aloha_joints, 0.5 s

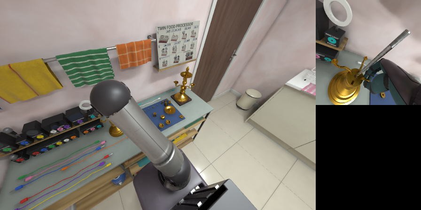R joints -31 38 -16 104 -56 10 92, 590 137 986, 3 8 -100, 96 -29 1, 4, tips 15 36 124, 24 55 126, 6 56 125, -10 43 56, -22 42 51. Torso joints 770. Base. Camera 10 114 1655, 58 -35 -74, -52 -86 0
[-0.544, 0.670, -0.283, 1.813, -0.969, 0.182, 1.606, 0.04, 0.015, 0.036, 0.124, 0.024, 0.055, 0.126, 0.006, 0.056, 0.125, -0.010, 0.043, 0.056, -0.022, 0.042, 0.051, 0.770, 0.000, 0.000, 0.000]

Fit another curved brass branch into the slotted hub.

[-0.032, 0.690, 0.220, 1.765, -1.105, 0.089, 1.120, 0.00, 0.016, 0.045, 0.121, 0.023, 0.050, 0.124, 0.006, 0.052, 0.124, -0.010, 0.043, 0.056, -0.022, 0.042, 0.050, 0.770, 0.000, 0.000, 0.000]
